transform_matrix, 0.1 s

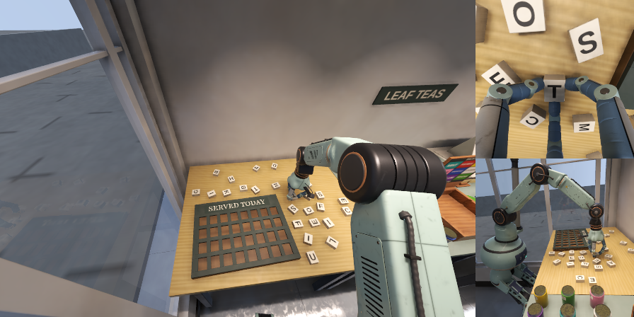R 554 4 21, 1 0 -100, 15 99 0, 32, tips 0 -24 146, 20 12 146, -20 11 146. Base. Camera 63 220 671, 74 9 -66, 12 -99 0
matrix: -0.989 0.150 0.005 0.554 0.150 0.989 -0.002 0.004 -0.006 -0.001 -1.000 0.021; gripper: 0.032; thumb: 0.000 -0.024 0.146; index: 0.020 0.012 0.146; middle: -0.020 0.011 0.146
base: 0.000 0.000 0.000

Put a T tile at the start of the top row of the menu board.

matrix: -0.985 0.172 0.006 0.553 0.172 0.985 -0.002 0.006 -0.006 -0.001 -1.000 0.044; gripper: 0.017; thumb: 0.000 -0.017 0.144; index: 0.012 0.007 0.142; middle: -0.012 0.007 0.142
